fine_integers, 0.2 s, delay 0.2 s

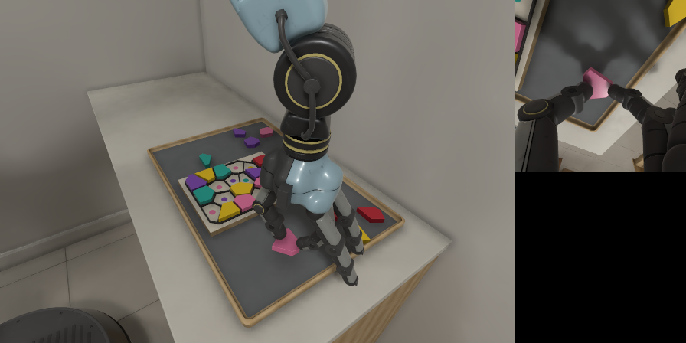R 702 -214 76, 0 0 -100, 56 -83 0, 20, tips 0 -22 176, 30 105 171, 0 21 178, -30 108 170. Camera 508 -448 444, 37 70 -62, 89 -45 2
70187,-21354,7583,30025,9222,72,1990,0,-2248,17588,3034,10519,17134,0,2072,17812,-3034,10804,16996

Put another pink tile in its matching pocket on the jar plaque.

70700,-12028,8703,30721,6575,38,540,0,-859,17045,3034,9600,17607,0,-37,16929,-3034,10009,17392
